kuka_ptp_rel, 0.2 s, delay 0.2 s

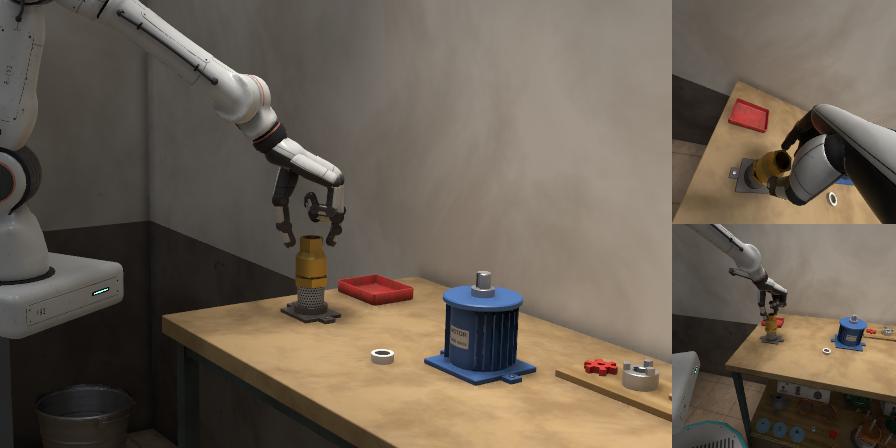R joints -29 4 121 15 22 -34, 514 311 151, 0 0 -100, 76 65 0, 34, tips 22 28 177, 21 105 179, 9 62 105, -14 57 93, -31 56 84. Torso joints 498. Base. Camera 1475 -1475 585, -44 87 -20, 89 46 2

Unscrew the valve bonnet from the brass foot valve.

PTP_REL {A1 -1.94, A2 -0.15, A3 0.08, A4 -15.83, A5 0.96, A6 21.08}
GRIP(33.8)
